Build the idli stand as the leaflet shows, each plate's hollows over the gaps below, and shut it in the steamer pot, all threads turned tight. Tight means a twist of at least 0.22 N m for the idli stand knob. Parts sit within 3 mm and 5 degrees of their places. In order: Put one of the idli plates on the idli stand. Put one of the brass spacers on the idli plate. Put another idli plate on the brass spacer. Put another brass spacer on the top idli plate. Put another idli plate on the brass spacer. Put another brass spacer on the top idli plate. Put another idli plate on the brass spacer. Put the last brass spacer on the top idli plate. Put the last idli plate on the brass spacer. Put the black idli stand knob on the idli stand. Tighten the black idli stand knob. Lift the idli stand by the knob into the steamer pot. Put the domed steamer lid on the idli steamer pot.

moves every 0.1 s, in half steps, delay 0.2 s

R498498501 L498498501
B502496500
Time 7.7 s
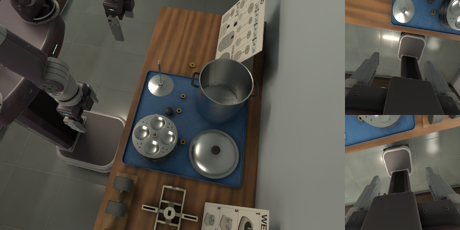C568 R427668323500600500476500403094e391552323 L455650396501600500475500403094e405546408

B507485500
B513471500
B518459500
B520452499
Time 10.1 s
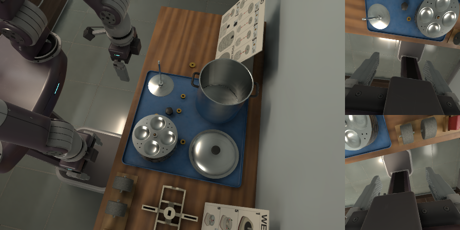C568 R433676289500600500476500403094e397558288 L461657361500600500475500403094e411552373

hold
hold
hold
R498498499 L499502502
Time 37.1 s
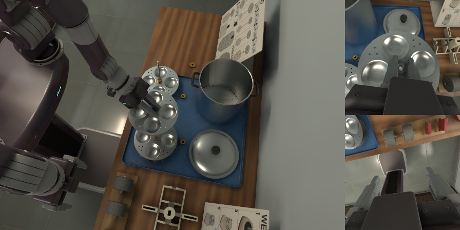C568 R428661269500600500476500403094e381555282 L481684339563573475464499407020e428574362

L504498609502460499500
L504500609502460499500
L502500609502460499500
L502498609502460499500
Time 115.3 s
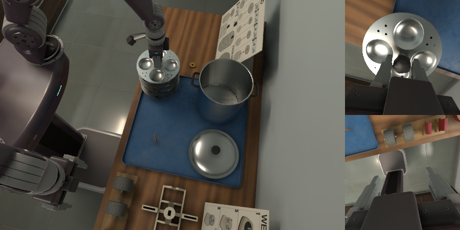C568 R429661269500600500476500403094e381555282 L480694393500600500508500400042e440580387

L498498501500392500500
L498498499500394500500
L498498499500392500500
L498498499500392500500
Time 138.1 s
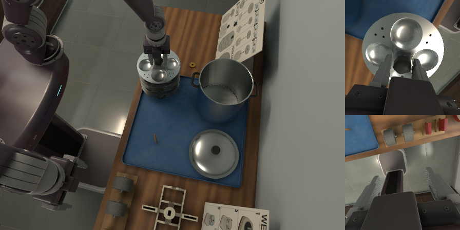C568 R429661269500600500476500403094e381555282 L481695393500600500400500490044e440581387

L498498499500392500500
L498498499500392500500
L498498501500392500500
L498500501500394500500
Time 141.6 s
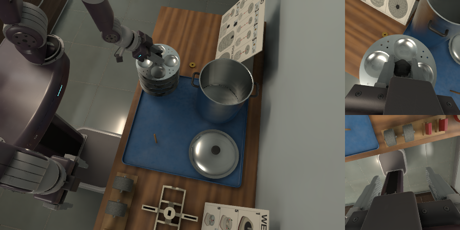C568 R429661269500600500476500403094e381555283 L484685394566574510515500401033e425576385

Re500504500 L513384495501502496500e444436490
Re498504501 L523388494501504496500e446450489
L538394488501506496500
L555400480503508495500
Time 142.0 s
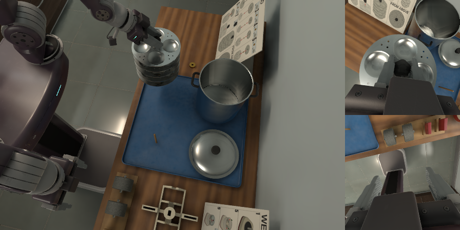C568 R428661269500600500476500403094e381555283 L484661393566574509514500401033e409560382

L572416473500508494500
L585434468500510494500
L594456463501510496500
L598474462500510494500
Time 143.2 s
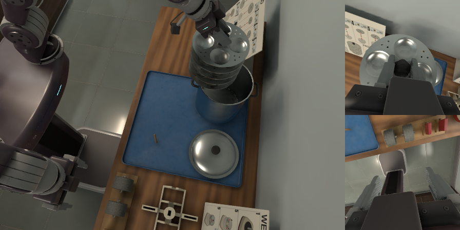C568 R429661269500600500476500403094e380555283 L539638373566575497496500400033e436569377

L513500493
L499490496
hold
L496488499
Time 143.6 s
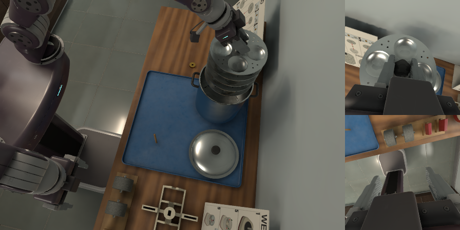C568 R429661269500600500476500403094e380555283 L551641369568573496494500400033e444577375

hold
hold
hold
L494488500
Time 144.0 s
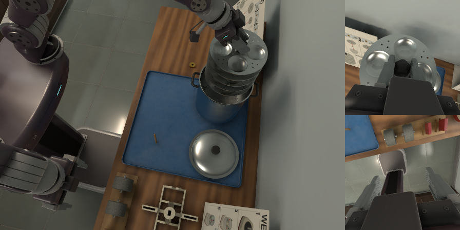C568 R429661269500600500476500403094e380555283 L550640368568573496494500400033e444577375

L494488500
hold
hold
L496510499
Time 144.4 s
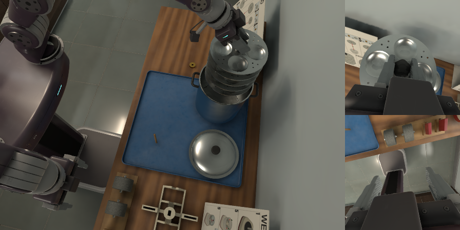C568 R429661269500600500476500403094e380555283 L550640369568573496494500400033e444577375

L496530499
L494554500
L494570500
L492584500
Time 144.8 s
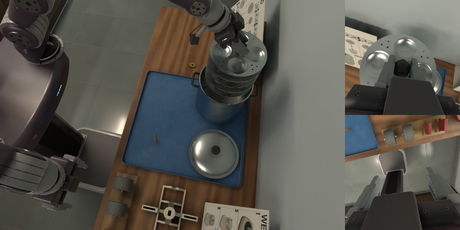C568 R429661269500600500476500403094e380555283 L551644369569573496494500400033e445578375

L492584500
L492582500
L494580500
L494580500
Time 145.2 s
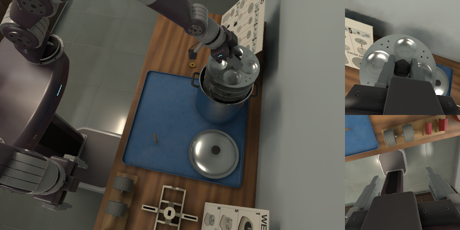C568 R429661269500600500476500403094e380555283 L551662369569572496494500400033e450586375

L492578500
L491560498
L493538498
L493514498
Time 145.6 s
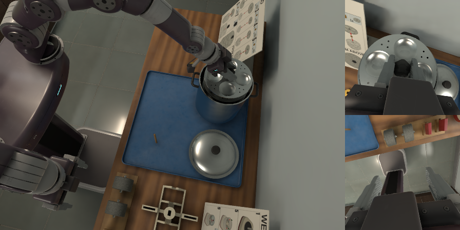C568 R429661269500600500476500403094e380555283 L551682369569572496494500400033e456597375

L492500500
hold
hold
hold
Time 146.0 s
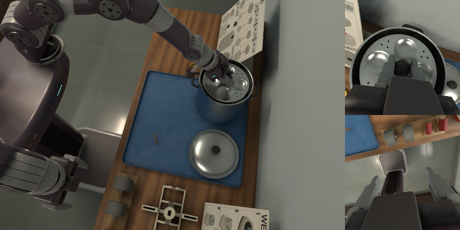C568 R429661269500600500476500403094e380555283 L551688369568573496494500400033e457602375

Re504498499 L495502497e498518499
Re504498499 L495512495e495530497
L493512496e501522496
L493502496
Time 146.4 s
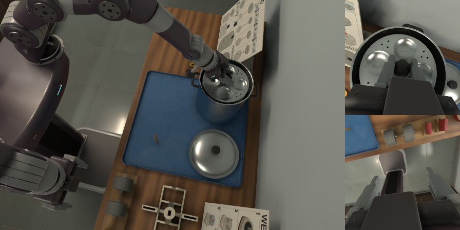C568 R429661269500600500476500403094e380555283 L551689369568573496494500400033e457603375

L493496498
L496498499500500500513
hold
hold
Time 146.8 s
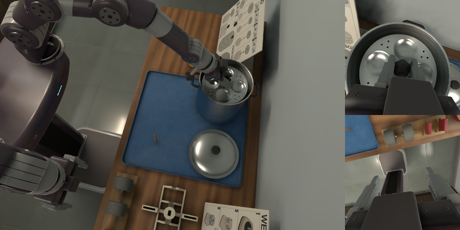C568 R429661269500600500476500403094e380555283 L550692368568573496494500400033e456607374

hold
hold
hold
hold
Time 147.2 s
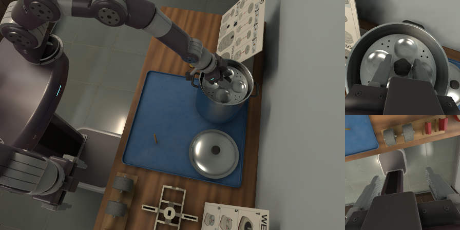C568 R428661269500600500476500403094e380555283 L550692368568573496494500400046e456607374

hold
hold
hold
L498500501
hold
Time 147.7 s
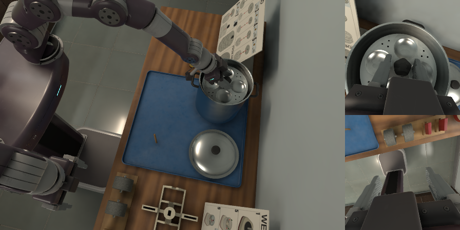C568 R428661269500600500476500403094e380555283 L550692368568573496494500400046e456607374

hold
hold
L492480500
Re502502499 L487456497500502500500e498452499
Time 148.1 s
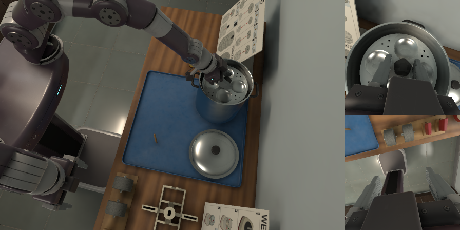C568 R429661269500600500476500403094e380555283 L550692368568573496494500400046e456607374

Re502504499 L482430486499504498500e495426495
L481416474499506498504
L484412461499508498500
L485418450499508496500
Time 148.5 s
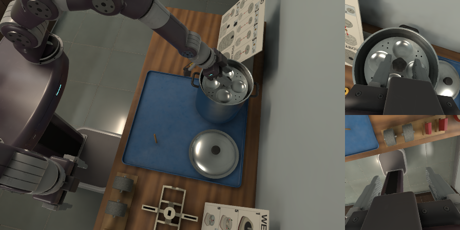C568 R429661269500600500476500403094e380555283 L547679366569572494491500400046e453593374

L484438438499512496500
L482466422497514497500
L478508417497516495500
L479546419498516494500
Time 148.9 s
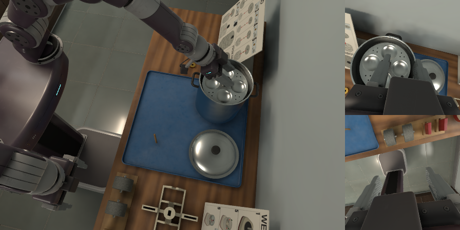C568 R428661269500600500476500403094e380555283 L544666355570570489485500401050e449585370

L480570423498514494500
L480580431498512494500
L481584435498512494500
L481584437497514495500
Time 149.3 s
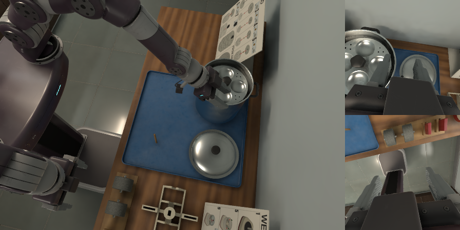C568 R429661269500600500476500403094e380555283 L540677338571567481474500403050e450589363

L481584437497514495500
L479584437498512494500
L482582439498512494500
L482582441498512494500
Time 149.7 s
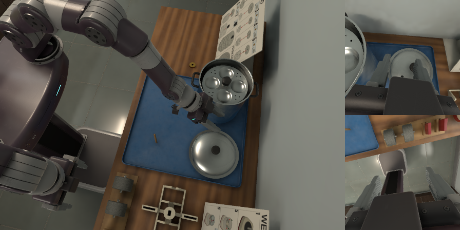C568 R429661269500600500476500403094e380555283 L537696324571565473465500406050e454603355

L483568451498510494500
L487548464
L491526482498504499500
L495508495
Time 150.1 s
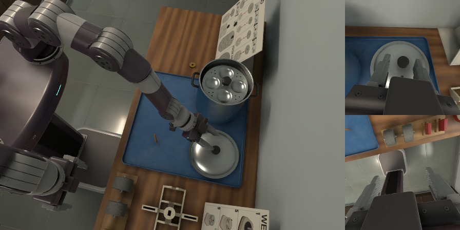C568 R429661269500600500476500403094e380555283 L534712312572562468459501409050e455619348

L498500501
hold
hold
L506508498
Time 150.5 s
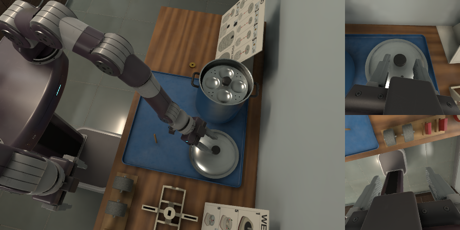C568 R428661269500600500476500403094e380555283 L533715310571562466457500410050e455623347

L517520495
L527532493500498500500
L530542490
L524542490
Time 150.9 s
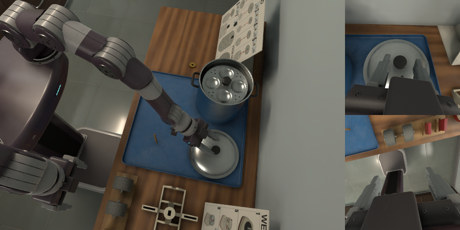C568 R428661269500600500476500403094e380555283 L536718309571562467458500409050e456627347

L517534494
L508520498
hold
hold
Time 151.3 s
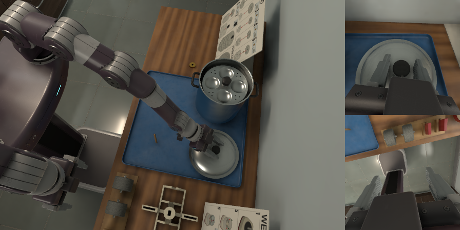C568 R429661269500600500476500403094e380555283 L542727307571562467458500409050e456641347

hold
L500498500500500500460
L500498500500500500460
L498498501500500500460
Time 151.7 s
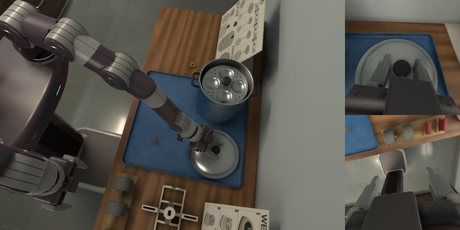C568 R428661269500600500476500403094e380555283 L542727307572562467458500409050e456642347

L496498501500500500490
L496498501500500500490
L498498501500500500490
hold
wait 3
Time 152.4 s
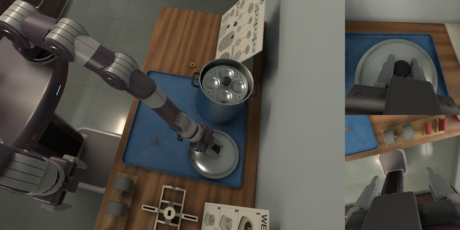C568 R428661269500600500476500403094e380555283 L542727307571562467458500409035e456642347

L498478501
L499456502
L500426500499500498500
L498404501
L500392500
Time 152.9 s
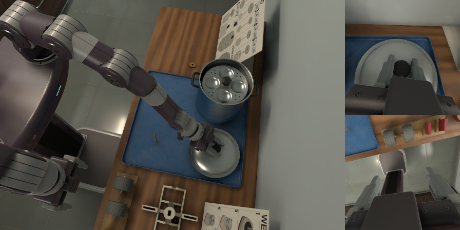C568 R429661269500600500476500403094e380555283 L542722308571562467458500409035e456637347

L500392500
L500392500
L501392502
L503392512500498500500
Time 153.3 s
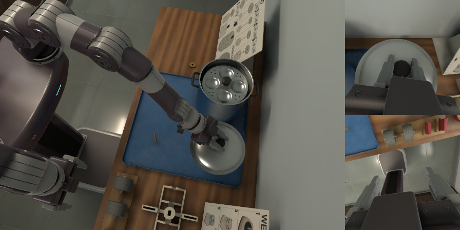C568 R428661269500600500476500403094e380555283 L541700308572562467458500409035e455617347

L505396526500496500500
L507410550499492498500
L510430572499488498500
L513460590500486500500
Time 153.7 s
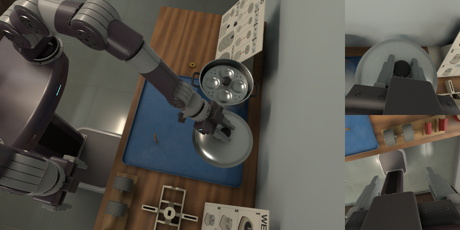C568 R429661269500600500476500403094e380555283 L542678311572562469460500408035e451600350

L515482604500482500500
L514494608499482498500
L514494610499482498500
L512494609500480500500
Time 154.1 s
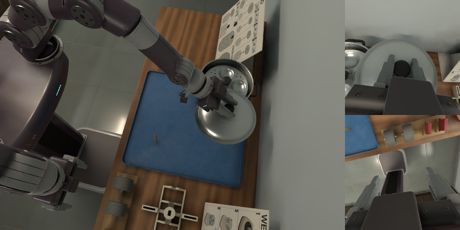C568 R429661269500600500476500403094e380555283 L545671331575562477471500404035e450592359

L511496607500480500500
Re502502499 L513498604502482499500e513496540
L511500598502482499500
L507508573499486498500
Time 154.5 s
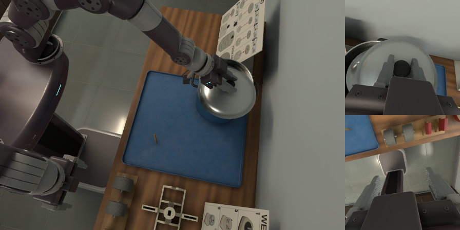C568 R428661269500600500476500403094e380555283 L549671357578562489486500401035e452590370

L503514545499492498500
L501508520
L498500507500498500500
hold
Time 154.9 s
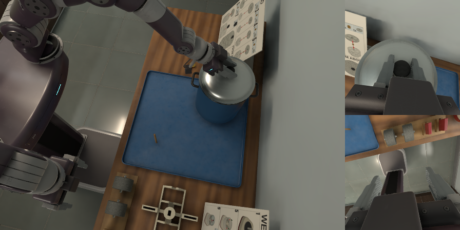C568 R429661269500600500476500403094e380555283 L550674368579561494493500400035e453591374

hold
hold
L498500499
L498504499
L498506501
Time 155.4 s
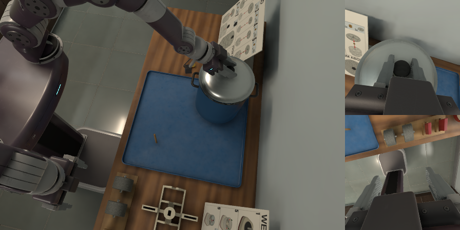C568 R429661269500600500476500403094e380555283 L550674368579561495493500400035e453591375

L498506501
L496506501
L496508499
L496508499
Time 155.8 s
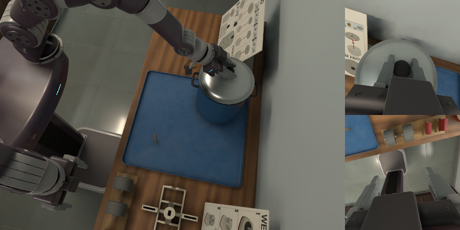C568 R429661269500600500476500403094e380555283 L550676368579561495493500400035e454593375

hold
L496500501
hold
hold
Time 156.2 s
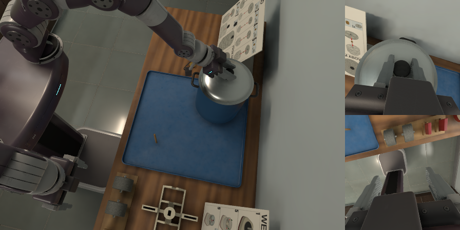C568 R429661269500600500476500403094e380555283 L550678368579561495493500400035e455594375

L496500501500500500525
hold
hold
hold
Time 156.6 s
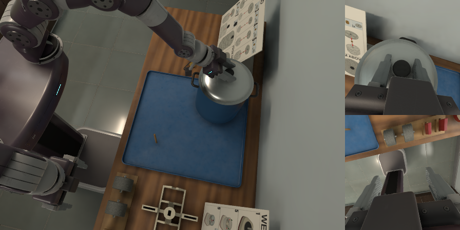C568 R429661269500600500476500403094e380555283 L550678368579562495493500400060e455594375

L498494499500500500534
L489482499
L477466500
L459446502
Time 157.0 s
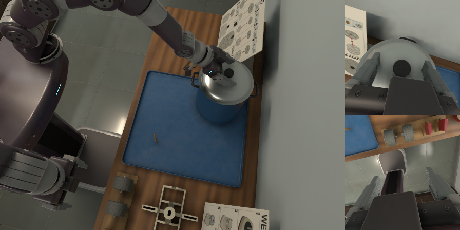C568 R429661269500600500476500403094e380555283 L550678368579562495493500400094e455594375

L441432505
L429430506
L427438505
L443456503
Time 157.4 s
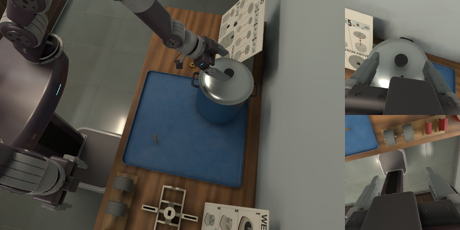C568 R429661269500600500476500403094e380555283 L540666369579561495493500400094e447583375

L461472502
L480486501
hold
hold
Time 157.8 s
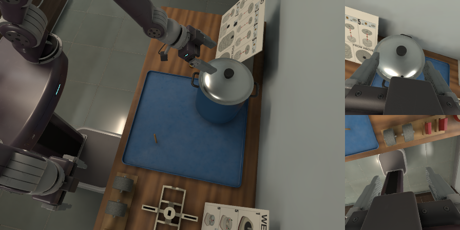C568 R428661269500600500476500403094e380555283 L529657369579561495493500400094e436572376

hold
hold
hold
hold
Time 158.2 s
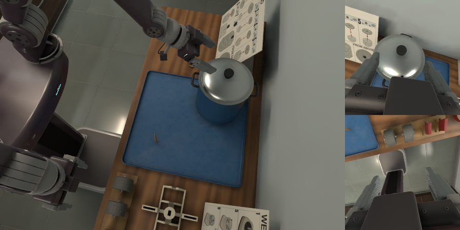C568 R429661269500600500476500403094e380555283 L529657369579562495493500400094e436571376

hold
hold
hold
hold
